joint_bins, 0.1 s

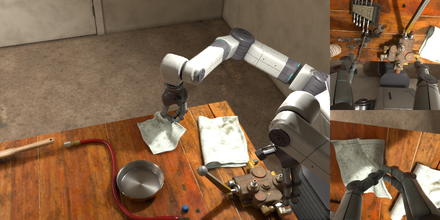R joints 137 49 -93 93 107 -104 -143, 700 -301 913, -4 0 -100, -99 -15 3, 0, tips 0 -11 144, 12 1 145, -12 2 145. L joints 159 36 -101 87 -55 107 -37, 550 129 1063, 0 0 -100, 0 -100 0, 126, tips 0 75 145, 12 -74 147, -12 -74 147. Torso joints 53. Camera 994 623 1853, -20 -71 -68, -96 27 0

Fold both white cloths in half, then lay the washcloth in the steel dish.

126 117 128 110 131 119 122 0 128 128 128 128 128 128 128 128 128 128 128 128 128 128 128 128 255 128 128 128 128 128 128 128 128 128 128
